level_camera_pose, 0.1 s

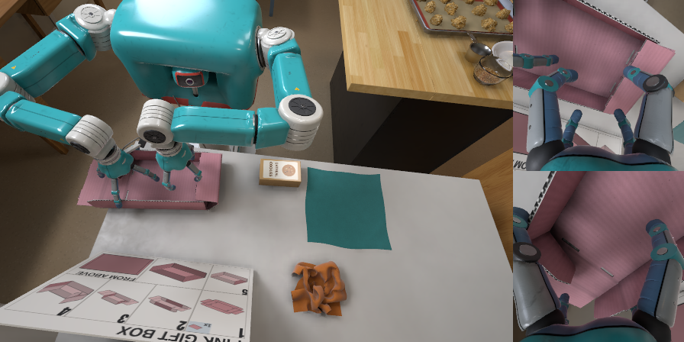R -347 682 326, 1 100 0, -5 0 -100, 126, tips 0 -96 106, 81 0 117, 0 90 112, -81 0 117. L -176 614 314, 1 100 0, 39 0 92, 87, tips 0 53 123, 46 0 123, 0 -47 123, -45 0 123. Base. Camera 1488, 4 88 47, 100 -5 0
R413670332501600500495500400126t500500500i500500500m500500500r500500500 L456654329501600500539500592087t500500500i500500500m500500500r500500500 B500500500

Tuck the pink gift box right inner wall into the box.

R413671331501600500494500400126t500505504i498500501m500494504r502500501 L457654329501600500524500597075t500491500i496500500m500505500r503500500
